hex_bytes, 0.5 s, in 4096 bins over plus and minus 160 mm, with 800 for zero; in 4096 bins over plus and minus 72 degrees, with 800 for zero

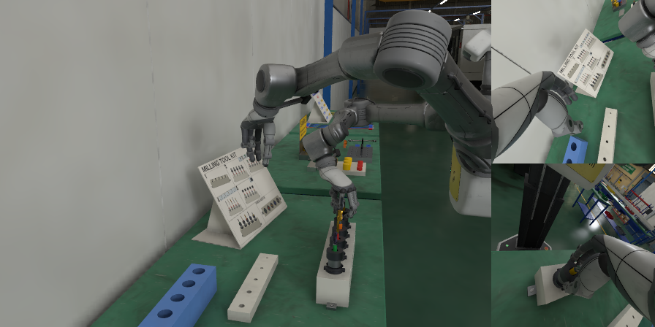R 295 499 1281, 0 100 2, 54 1 -84, 35, tips 14 25 134, 26 77 135, 7 76 135, -11 43 67. L 33 273 1096, 0 100 0, 43 0 -90, 45, tips 14 -20 134, 26 -81 136, 7 -81 135, -11 -43 71. Base. Camera 627, -1 25 97, 100 2 0

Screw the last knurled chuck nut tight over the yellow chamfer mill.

7F880A7F88027FA280AA07FB8168027FF7F680180080C7FB8018008247F280180780080080090C800800800800800800800800800800800800800800800
